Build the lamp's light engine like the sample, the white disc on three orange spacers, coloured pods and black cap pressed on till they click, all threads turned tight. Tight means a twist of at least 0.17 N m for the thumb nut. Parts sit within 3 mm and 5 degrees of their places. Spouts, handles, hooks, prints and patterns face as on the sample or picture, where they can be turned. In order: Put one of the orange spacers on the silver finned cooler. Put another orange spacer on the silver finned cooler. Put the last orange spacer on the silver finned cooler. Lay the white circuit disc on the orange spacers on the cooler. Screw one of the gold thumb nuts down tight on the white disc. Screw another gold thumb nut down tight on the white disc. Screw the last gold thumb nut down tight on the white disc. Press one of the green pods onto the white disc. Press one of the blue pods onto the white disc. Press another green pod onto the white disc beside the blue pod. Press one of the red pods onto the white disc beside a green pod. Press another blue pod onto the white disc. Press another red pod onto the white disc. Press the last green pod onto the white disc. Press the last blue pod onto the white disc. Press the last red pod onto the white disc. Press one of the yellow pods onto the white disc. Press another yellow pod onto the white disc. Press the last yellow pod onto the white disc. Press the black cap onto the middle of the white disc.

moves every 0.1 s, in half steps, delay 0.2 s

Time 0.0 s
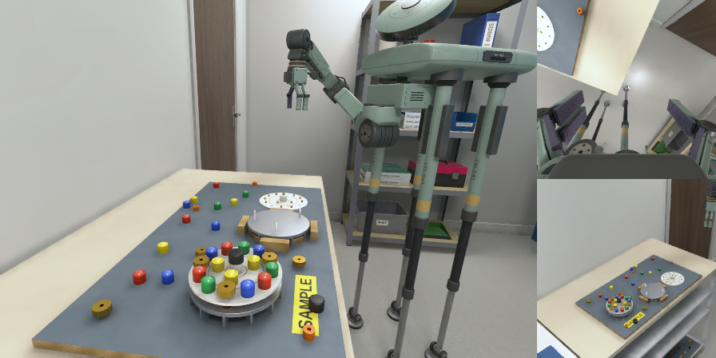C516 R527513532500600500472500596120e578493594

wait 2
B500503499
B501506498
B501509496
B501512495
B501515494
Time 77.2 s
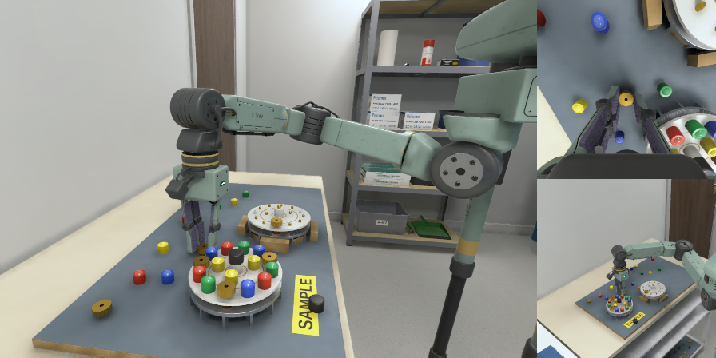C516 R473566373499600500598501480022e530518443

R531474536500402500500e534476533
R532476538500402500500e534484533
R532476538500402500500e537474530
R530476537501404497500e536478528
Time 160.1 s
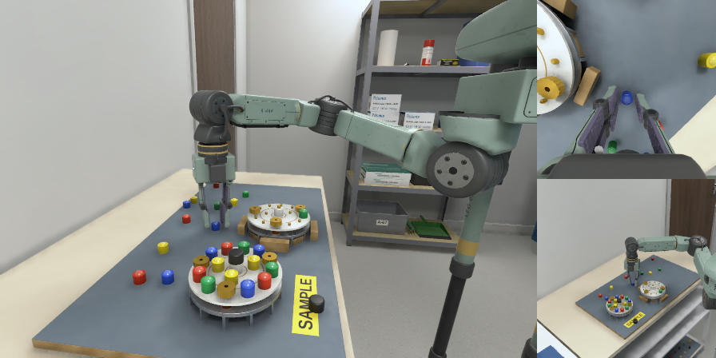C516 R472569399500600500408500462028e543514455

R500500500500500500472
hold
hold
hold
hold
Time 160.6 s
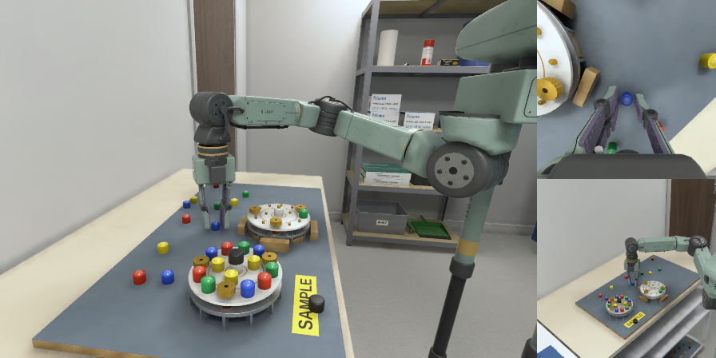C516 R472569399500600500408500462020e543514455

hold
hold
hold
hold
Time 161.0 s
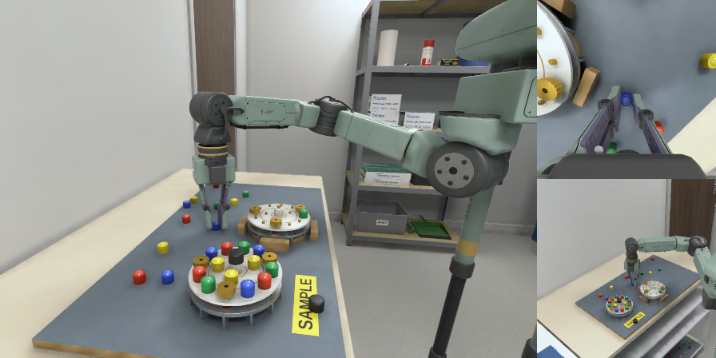C516 R472569399500600500408500462017e543514455

hold
R500484500
R503466501500498500500
R522446506500494500500
R543434509498488501500
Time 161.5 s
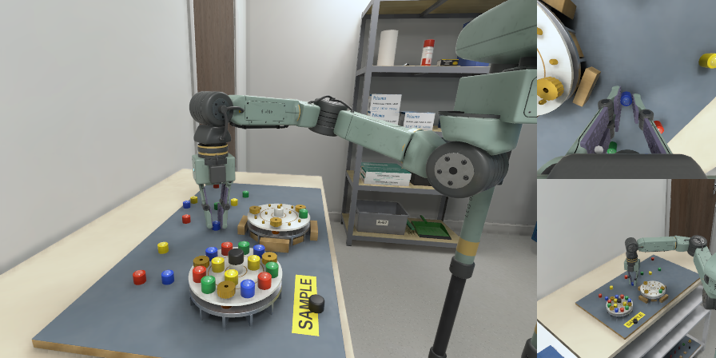C516 R472566399500600500408500462017e543512455

R567440514500480500500
R584454517500474500500e558490538
R596470519499470498500
R601480521499470498500
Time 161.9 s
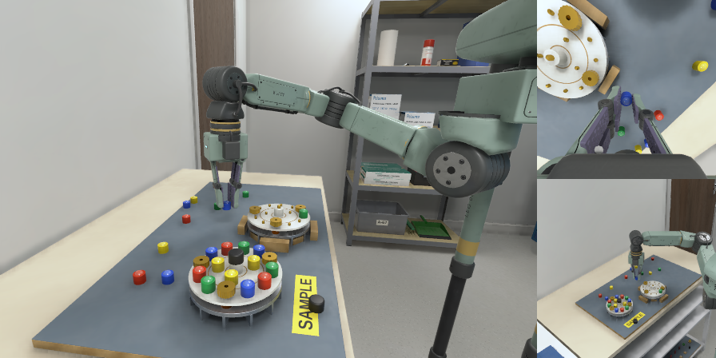C516 R483554401499600500412499452017e553507461

R601492521501470497500
R598500520501470497500e584488533
R587506518499472498500e581488525
R569510513499478498500
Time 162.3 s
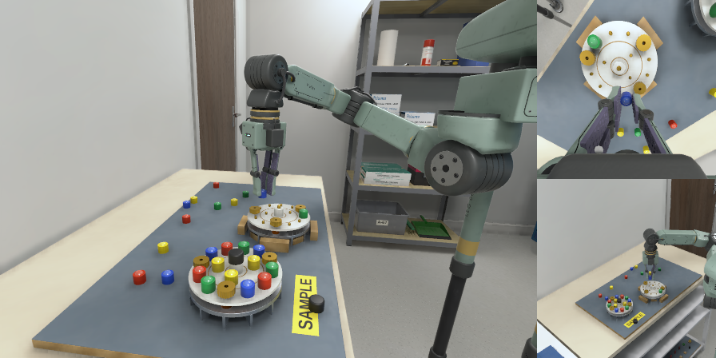C516 R504550406499600500425499434017e570507469

R540518506498488496500
R519520503
R505516502
R501510502
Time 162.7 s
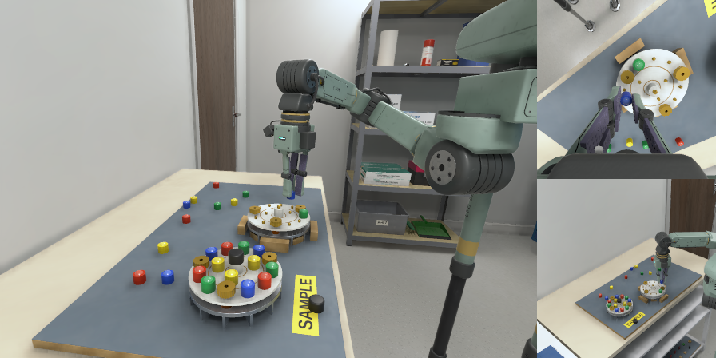C516 R517553408500600500434500424017e579508472

R500506500
hold
hold
hold
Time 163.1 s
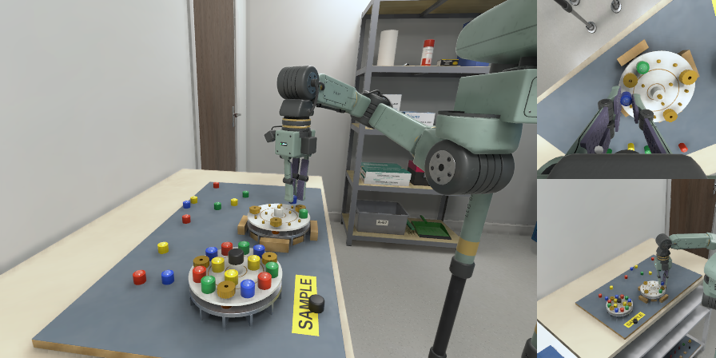C516 R517555408500600500434500424017e579509472

R500506500
R500512500
R500516500
R500514500
R500516500
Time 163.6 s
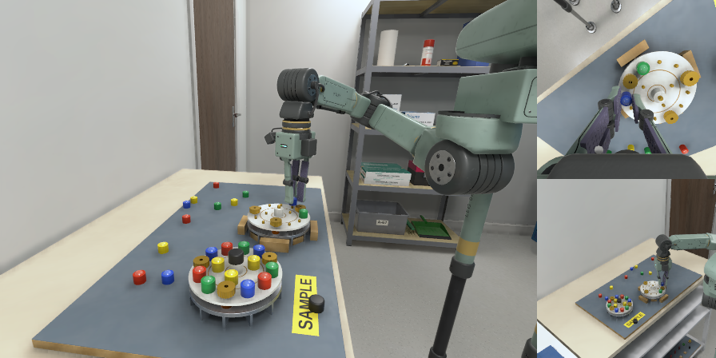C516 R517557408500600500434500424017e579510473

R500518500500498500500
R500522500
R500528500
R500528500
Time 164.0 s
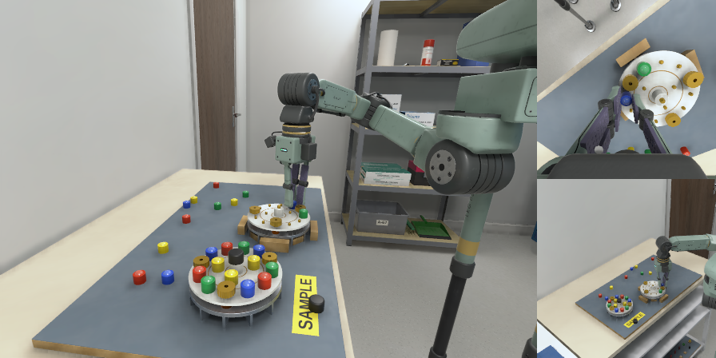C516 R517558408499600500435499424017e579511473

hold
hold
R500520500
R500512500
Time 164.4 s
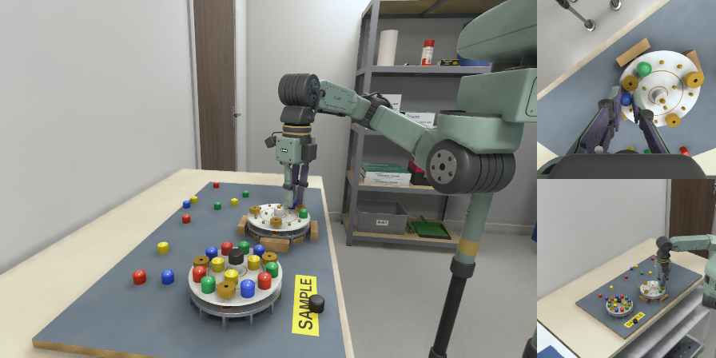C516 R517558408499600500435499424017e579511473

R500506500
R500500500
R500498500
hold
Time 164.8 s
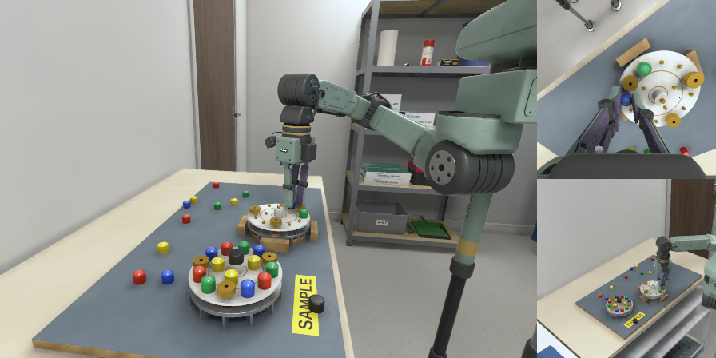C516 R517558408499600500435499424017e579511473

hold
R500498500502500499511
hold
hold
hold
